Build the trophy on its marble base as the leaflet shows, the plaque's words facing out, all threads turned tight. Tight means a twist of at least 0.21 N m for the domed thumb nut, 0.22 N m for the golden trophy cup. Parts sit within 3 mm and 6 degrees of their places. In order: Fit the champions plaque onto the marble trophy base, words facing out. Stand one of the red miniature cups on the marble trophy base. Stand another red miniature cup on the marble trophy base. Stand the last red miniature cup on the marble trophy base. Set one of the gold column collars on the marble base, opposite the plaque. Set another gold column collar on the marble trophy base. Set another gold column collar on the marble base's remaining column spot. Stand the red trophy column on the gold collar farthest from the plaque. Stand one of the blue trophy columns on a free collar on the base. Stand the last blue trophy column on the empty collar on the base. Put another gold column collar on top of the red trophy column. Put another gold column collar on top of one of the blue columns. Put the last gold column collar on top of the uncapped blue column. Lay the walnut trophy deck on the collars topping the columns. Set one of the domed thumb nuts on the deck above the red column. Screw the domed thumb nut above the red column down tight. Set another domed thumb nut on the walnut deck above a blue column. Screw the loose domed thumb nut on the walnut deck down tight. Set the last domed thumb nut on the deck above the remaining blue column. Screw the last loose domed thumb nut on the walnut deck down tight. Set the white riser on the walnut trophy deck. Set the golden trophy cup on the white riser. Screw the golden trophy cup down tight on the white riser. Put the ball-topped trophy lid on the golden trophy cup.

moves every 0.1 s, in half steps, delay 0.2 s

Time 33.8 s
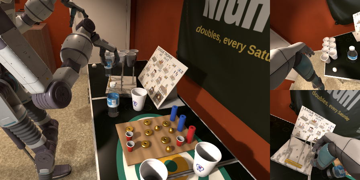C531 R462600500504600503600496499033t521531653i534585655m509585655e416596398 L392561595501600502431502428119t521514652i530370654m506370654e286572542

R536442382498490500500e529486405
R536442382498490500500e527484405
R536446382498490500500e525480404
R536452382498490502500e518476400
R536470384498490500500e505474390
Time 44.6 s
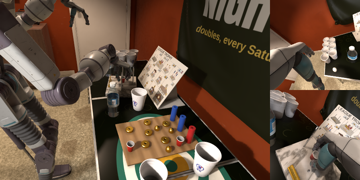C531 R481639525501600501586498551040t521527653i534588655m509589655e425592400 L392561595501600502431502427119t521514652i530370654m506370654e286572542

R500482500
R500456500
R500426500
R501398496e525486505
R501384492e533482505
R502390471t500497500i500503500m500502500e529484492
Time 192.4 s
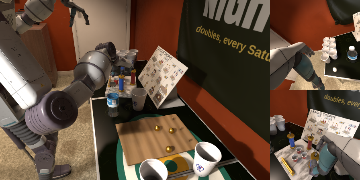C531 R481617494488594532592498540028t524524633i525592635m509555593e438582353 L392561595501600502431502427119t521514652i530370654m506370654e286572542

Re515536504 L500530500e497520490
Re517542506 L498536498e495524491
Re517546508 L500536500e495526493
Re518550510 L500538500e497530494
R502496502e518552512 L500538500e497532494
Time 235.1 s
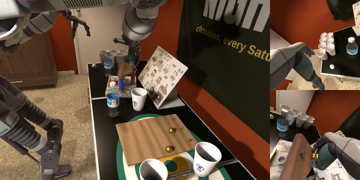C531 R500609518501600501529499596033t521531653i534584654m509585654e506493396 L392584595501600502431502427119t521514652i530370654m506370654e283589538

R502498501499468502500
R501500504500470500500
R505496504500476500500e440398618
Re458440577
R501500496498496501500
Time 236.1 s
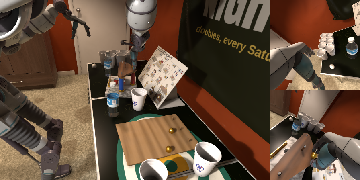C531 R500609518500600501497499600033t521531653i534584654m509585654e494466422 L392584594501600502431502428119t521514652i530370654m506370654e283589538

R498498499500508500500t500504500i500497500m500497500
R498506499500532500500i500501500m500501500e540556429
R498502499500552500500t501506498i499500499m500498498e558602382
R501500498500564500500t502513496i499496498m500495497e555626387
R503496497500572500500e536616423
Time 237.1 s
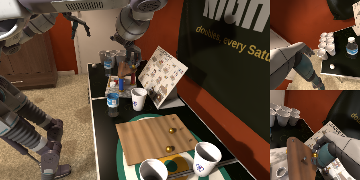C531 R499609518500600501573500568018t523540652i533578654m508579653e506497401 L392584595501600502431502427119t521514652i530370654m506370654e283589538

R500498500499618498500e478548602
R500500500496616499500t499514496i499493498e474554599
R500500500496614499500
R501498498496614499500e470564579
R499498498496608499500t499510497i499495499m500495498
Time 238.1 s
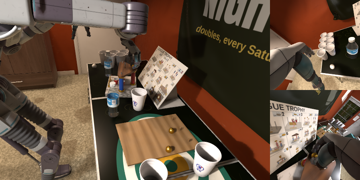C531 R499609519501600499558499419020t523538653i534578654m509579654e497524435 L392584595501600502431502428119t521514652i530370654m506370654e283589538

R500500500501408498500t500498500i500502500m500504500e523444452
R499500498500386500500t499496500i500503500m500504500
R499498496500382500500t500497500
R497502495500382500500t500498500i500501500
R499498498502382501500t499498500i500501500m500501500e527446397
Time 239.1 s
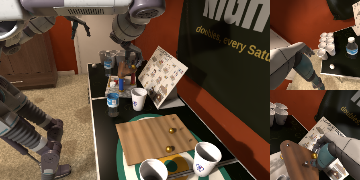C531 R499609518502600500578499563031t522532653i533584654m509584654e506502405 L392584595501600502431502427119t521514652i530370654m506370654e283589538

R499500498503424503500
R498498499503442503500
R498496499502450501500e472406558
R498498499502450501500
R502496501500458500500
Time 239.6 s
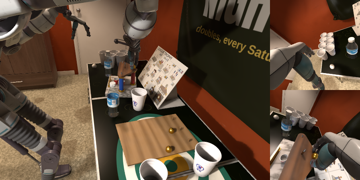C531 R499610518500600501521499598032t522531653i533584654m509584654e505487400 L392584595501600502431502427119t521514652i530370654m506370654e283589538

R501502496499476502500
hold
hold
hold
R500500500
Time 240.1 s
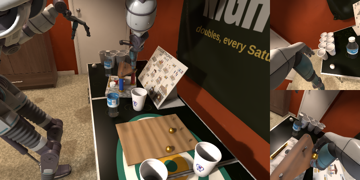C531 R499609518500600502497498600032t521531653i533584654m509584654e495468419 L392584595501600502431502427119t521514652i530370654m506370654e283588538

hold
R499500504
R499500504
hold
hold
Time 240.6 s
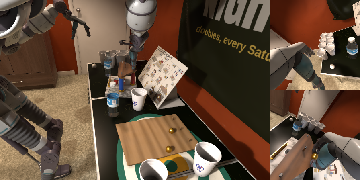C531 R499609518500600502497498600032t521531653i533584654m509584654e495467420 L392584595501600502431502427119t521514652i530370654m506370654e283588538

hold
R501500502500496500500i500501501e499502504
R503500503500492500500t500503501i500498501m500497501e496496507
R502500501500498500500t500506500i500494500m500493500
R504492501501510498500t500510500i500490499m500490500
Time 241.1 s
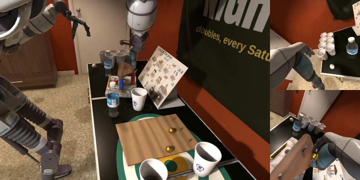C531 R499609518500600502496498600033t521531653i533585655m509584654e495467420 L392584594501600502431502428119t521514652i530370654m506370654e283589538

R497506497500536500500t499500500i500494500m500495500
R496504501500558500500t500498500i500496500m500499500e548584410
R499502498500572500500t501502499i500501500m500499499
R500498500500582500500t501509498i500498499m500495498e532596441
R500498500500590500500t501515496i499496498m500492497e519580479
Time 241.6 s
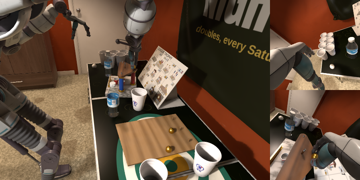C531 R499609519500600501524499597022t521534653i533576655m509578655e500476410 L392584594501600502431502427119t521514652i530370654m506370654e283589538

R499498504501596498500t502518495i499492497m499490496e507564525
R499500504501606498500i499492498e497550560
R499500504499614498500i499493498e489544586
R499498504499616498500e481544599
R499500504499616498500e477550598
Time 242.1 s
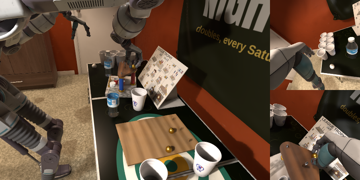C531 R499609519500600502589499545018t521538653i534576654m508577654e505495408 L392583594501600502431502427119t521514652i530370654m506370654e283589538

R501500504496616499500e474554594
R499498504496612499500
R499498504496606499500e478604554
R499498504498594499500t501512497i499495499m500493498e478610537
R499500502498562499500t500503500i500498500m500497499e482578524
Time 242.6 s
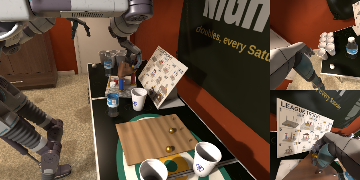C531 R499609519501600500585499447018t521538653i534576654m508577655e500509430 L392584595501600502431502427119t521514652i530370654m506370654e283589538

R498500501498528499500t500499500i500500499m500499500
R498500501498506499500t500499500i500500499m500500499e495516503
R498500501500488500500t501499499i500501499m500500499
R498500501500448500500t500499500m500500499
R498500499500408500500t500497500i499502500m500502499e525446451
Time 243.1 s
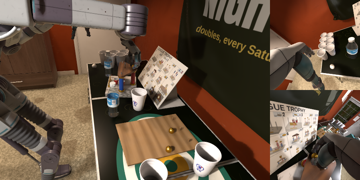C531 R499609519501600499560498420021t521537653i534577654m508579655e496526435 L392584595501600502431502427119t521514652i530370654m506370654e283589538

R497500497500388500500t500495501i499506501m500505500
R499498498500386500500m501506500
R499502498500386500500
R501500498502386501500i500502500m501501500e526448399
R501500496501392502500m500499500e519438408
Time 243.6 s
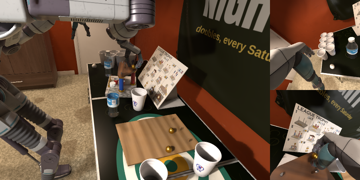C531 R499609519502600499600498493031t521532653i533583654m509585655e502515422 L392584595501600502431502427119t521514652i530370654m506370654e283589538

R499496496501400502500e513444416
R501498496503404503500e508454425
R501500496503404503500
R502500499501410502500e497438470
R504498501501432502500
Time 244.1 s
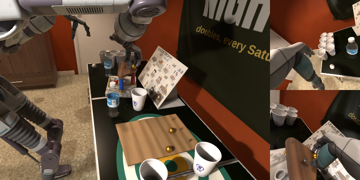C531 R499609519502600500564499577032t521532653i533584654m509585655e506501401 L392584595501600502431502427119t521514652i530370654m506370654e283589538

R506496502503452503500
R500502500501462504500
R502498501501464502500
R503500503499464502500
R504500501499468502500
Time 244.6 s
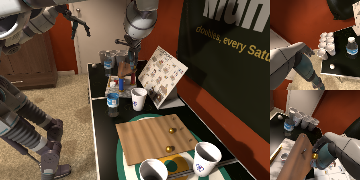C531 R499609518501600501516499599032t521532653i533584654m509585655e504486401 L392584595501600502431502427119t521514652i530370654m506370654e283589538

R505494504500482500500
hold
hold
hold
hold
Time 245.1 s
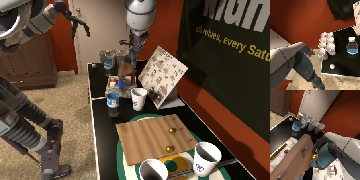C531 R499609519500600502497498600032t521532653i533584654m509585655e495467421 L392584595501600502431502427119t521514652i530370654m506370654e283589538

R500500500500496500500t500501500m500499500e501500498
R502500499500492500500t500505500i500497500m500496500e503506497
R503502497500498500500t500508500i500493500m500492500e505506491
R503502497500510500500t500505500i500490500m500490500e511512478
R500498500500536500500t500505500i500496500m500495500e531540438
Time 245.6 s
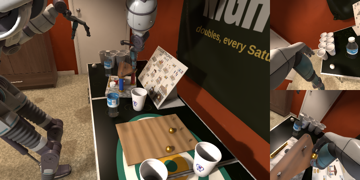C531 R500609518500600502494498600028t521534653i533583654m509582655e495467421 L392584595501600502431502427119t521514652i530370654m506370654e283589538

R498502501499560502500t500501500i500499500m500500499
R500498500500572500500t502508498i500498499m500498498e545598413
R499500498500580500500t503516495i499495498m500495497e534594437
R499498502501588498500t503519494i499492497m499491497e520580477
R498498506501598498500t503516495e508566521
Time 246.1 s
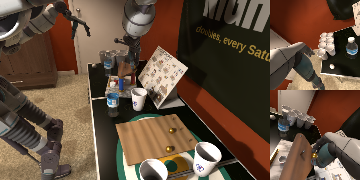C531 R500609518500600501537500593020t521538653i534578655m509578654e502480406 L392584594501600502431502427119t521514652i530370654m506370654e283589538

R500498506501606498500t503517495i499491497e497550560
R500498506499614498500m500494498e489544584
R502498507499616498500i498492498e483544599
R502498507499616498500
R503498505497616497500e474556594
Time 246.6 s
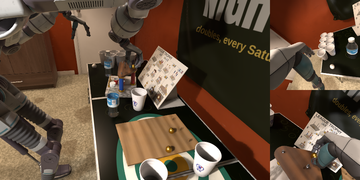C531 R499609518500600501597500525016t520538653i534577654m508575654e504497412 L392584594501600502431502427119t521514652i530370654m506370654e283589538

R505498506497614497500
R505498506499606498500e477600556
R505498504498594499500t504514496i499495498m500496498e481610536
R504500501498562499500t502504499i500499499m500498499
R504500501498530499500t500499500i500501500m500499500e490540512
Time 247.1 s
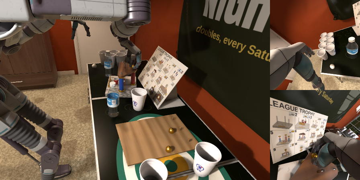C531 R499609519501600500574499433016t519539653i533576654m508576654e499514432 L392584595501600502431502427119t521514652i530370654m506370654e283589538

R504498501499506498500m500501500e496528499
R504500501501488498500t501499500i500501500e501518490
R502500501500448500500t501499500i500502500
R500500500500410500500t501497500i500504500m500502500e526450449
R498500499500390500500t501494500i500507501m500507500
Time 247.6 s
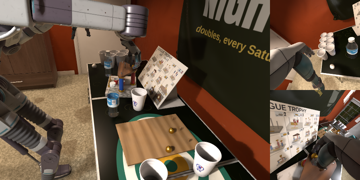C531 R500609519501600499565499424021t519536653i534577654m508578654e497527433 L392584595501600502431502427119t521514652i530370654m506370654e283589538

R499500498500384500500t502494500m501508500e531434417
R499500496502384501500t502497500m501505500e528436406
R499498496502384501500t501500500e525442397
R499500496502384501500e521452394
R499500496503384503500e515456402
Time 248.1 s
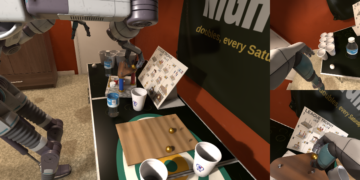C531 R500609519502600499599498513034t521530653i534584655m509585654e504512417 L392584595501600502431502427119t521514652i530370654m506370654e283589538

R501498496503390503500
R501496498503396503500e500442452
R501498498503418503500
R504496501503442503500
R502500501501458502500e487434529
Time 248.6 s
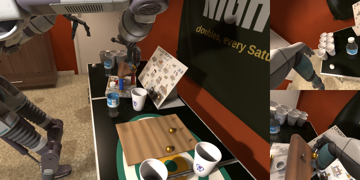C531 R499610518502600500543499590033t521531653i534584655m509585654e507499397 L392583594501600502431502427119t521514652i530370654m506370654e283589538

R501500502501462502500
R499500502501464502500
R501502502499464502500
R504496501500474500500e438396621
R506494502500488500500e461442566
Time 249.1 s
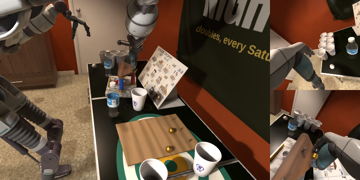C531 R499610518500600502506498600033t521531653i534584655m509585654e502480406 L392584594501600502431502427119t521514652i530370654m506370654e283589538

hold
R503498497
Rt500501500i500499500
R499500504500498500500t500504500i500496500m500496500e500500500
R495500509498494499500t500508500i500492500m500493500e500506506
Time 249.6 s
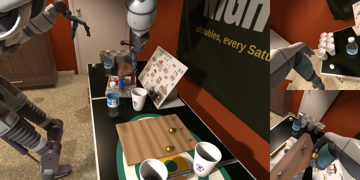C531 R500609518500600502497498600033t521531653i534584655m509585654e494467422 L392584594501600502431502427119t521514652i530370654m506370654e283589538

R496500507t500510500i500494500m500490500
R499500502500502500500t500504500i500494500m500495500
R499498502502524501500t500499500i500495500m500495500
R498502501500548500500t501507498i500498499m500499499e548572410 Le500498500
R498502499500564500500t501514496i499496498m499496498e551600400
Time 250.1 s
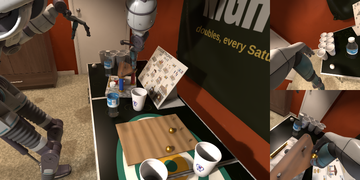C531 R500609519500600501497499600021t521535654i534576655m509577655e495467421 L392584595501600502431502428119t521514652i530370654m506370654e283589538

R500500500500574500500t502520494i499494497m499494496
R499498502500584500500t503519495m499493497e528600456
R499498504501590498500i499493498m500493497e513574498
R498498506501600498500e501556538
R498498506501610498500e493546573
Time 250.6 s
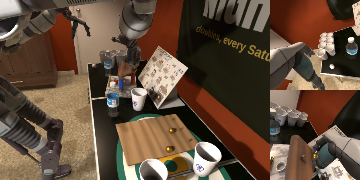C531 R499610519500600501558500582016t520537653i534574654m508575654e505489403 L392584594501600502431502427119t521514652i530370654m506370654e283589538

R498498506499614498500e484544593
R498498506498616499500e480548601
R498498506498616499500
R498498506496616499500e472560594
R498498508496610499500
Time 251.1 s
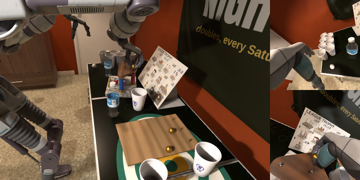C531 R500610519500600502600500496016t519537653i534573654m509576654e503503419 L392584594501600502431502427119t521514652i530370654m506370654e283589538

R498498506496602499500
R498498506498582501500t504509498i499497499m500495498e477568543
R498498506498548501500t501500500i500499500m500499500e485552523
Rt500498500i500499500m500499500
R499500504500500500500t500498500i500500499m500499499
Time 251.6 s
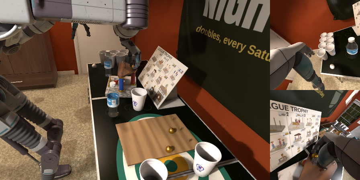C531 R500609519501600499562499421017t518539653i534574654m509578655e497520435 L392584595501600502431502427119t521514652i530370654m506370654e283589538

R497500503500474500500t501498500i500500499m500499499
R498502501499430502500t501498500i500501500m500499499
R496500501499398502500t500495500i500504500m500502499e527444445
R496498499500386500500t501495500i499510500m500504499
R497498497500384500500t502496500i500508500m500505499e529436417
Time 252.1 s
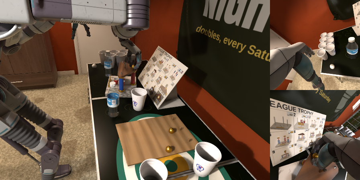C531 R500609520501600499582499442022t519535653i534575654m509581655e498520433 L392584595501600502431502427119t521514652i530370654m506370654e283589538

R499500496500384500500i500506501e526440406
R499500496501384502500m500501500e522448398
R499500496501384502500t501500500e518456397
R500500494501388502500m500499501e513458408
R501500496503396503500e506454431
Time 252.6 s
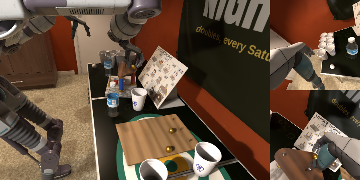C531 R499609520502600499591499542033t521531653i534585655m509586654e504504413 L392584595501600502431502427119t521514652i530370654m506370654e283589538

R502498499503404503500
R502498499501422502500e490430497
R502498499501440502500
R502500501501450504500
R501502502501452504500
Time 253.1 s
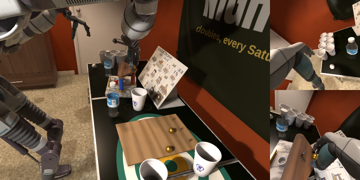C531 R499610519502600501529499596033t521531653i534585655m509585655e505490400 L392584594501600502431502427119t521514652i530370654m506370654e283589538

R505496504501462502500
R506496502500480500500
hold
hold
hold
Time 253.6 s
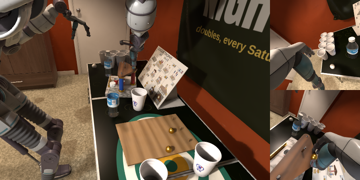C531 R499609519500600502497498600033t521531653i534585655m509585655e495468421 L392584595501600502431502427119t521514652i530370654m506370654e283589538

hold
R500500500500496500500i500498500m500498500e500500500
R499500496500494500500t500504501i500494500m500495500e501500498
R500500494500498500500t500508501i500491500m500491500e502500492
R501500496500510500500t500510500i500494500m500494500e510510480
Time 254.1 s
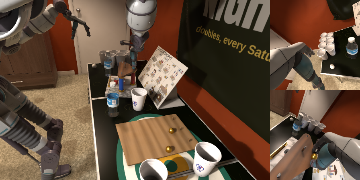C531 R499609519500600502495498600032t521531653i534584655m509584655e495467422 L392584595501600502431502427119t521514652i530370654m506370654e283589538

R500500500500534500500t500506500i500494500m500494500e535548433 Le500498500
R498502501499556502500t500504499i499498499m500498499
R499500502502572501500t501509497i499495498m500494497e553614395
R502496499501580498500t502516495i499493498m500491496
R502496501501586498500t502517494i499492497m499489495e521592473
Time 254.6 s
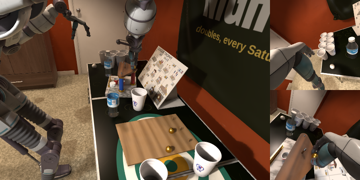C531 R499610518499600501522499597019t521537654i534575655m509579655e500476411 L392584595501600502431502427119t521514652i530370654m506370654e283589538

R501496502501594498500t502515495e509568513
R501498504501604498500e498550554
R501496504499612498500m500492497e490542583
R501496502499614498500t501516495i498493498e483542597
R501496502499616498500
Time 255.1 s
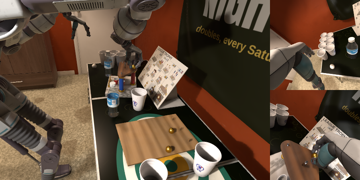C531 R499610518500600501588500548016t522539653i534575654m508576654e505497406 L392584595501600502431502427119t521514652i530370654m506370654e283589538

R501496502497616497500e473554596
R501496502496614499500e469554589
R501496502498606499500e473566569
R501496502498596499500t502514496i499494498m500494497
R501496502498568499500t501506499i499498499m500497499e481558534
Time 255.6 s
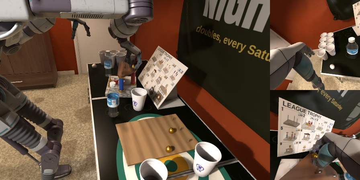C531 R499610519501600500586500449016t521539653i534574654m508576654e500511428 L392584595501600502431502427119t521514652i530370654m506370654e283588538

R501496502498534499500t501500500i500501500m500501500e489538516
R500496500498508499500t501499500
R500500500498492499500t501499500i500501500
R500500500500456500500i500501500m500501500
R500500500500414500500t500498500i500502500m500502500e522452454
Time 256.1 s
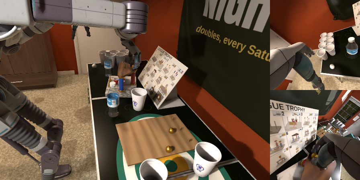C531 R500609519501600499559498419020t521537653i534576654m508578655e496524435 L392584595501600502431502427119t521514652i530370654m506370654e283589538

R499500498501390498500t500494500i500507500m500507500e530434436
R499498498502384501500t500493500i500507500m500507499
R497502497501384502500t500495500m501505500e530442409
R501498498502384501500t500499500m501501500e525440403
R499500496502384501500i500501500e520448399
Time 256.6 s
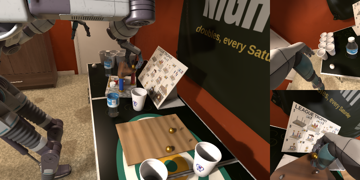C531 R499610519501600499599498489032t521531653i534583654m508585654e502513424 L392584595501600502431502427119t521514652i530370654m506370654e283589538

R499500496501384502500m500499500e515458400
R501498496503390503500e508456417
R501500496503398503500
R501498498503412503500e494436479
R502498501503430503500
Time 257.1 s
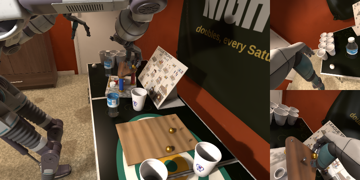C531 R499610518502600500562499579033t521531653i534584654m509585654e506499402 L392584594501600502431502427119t521514652i530370654m506370654e283589538

R501498502501444502500
R500502500501450502500
R501498502501452502500
R504498501499466502500
R506496502
